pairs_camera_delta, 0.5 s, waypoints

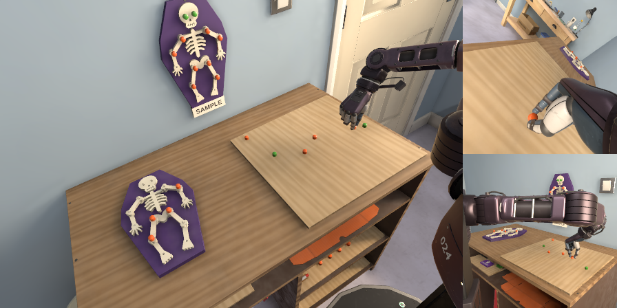R 389 -90 860, 13 71 69, -78 50 -36, 7, tips 12 20 105, 14 42 105, 5 37 60, -9 34 53, -18 33 48. Base. Camera 640, -13 -71 -69

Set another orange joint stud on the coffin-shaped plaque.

position x=-115 y=+28 z=-60 rotation rx=+0.0 ry=+0.0 rz=-0.1 grip=-7 thumb thumb_x=+1 thumb_y=+5 thumb_z=+0 index index_x=-1 index_y=+0 index_z=+0 middle middle_x=+0 middle_y=+0 middle_z=+0 ring ring_x=+0 ring_y=+0 ring_z=+0 little little_x=+0 little_y=+0 little_z=+0 | base forward=+0 left=+0 turn_left=+0.0
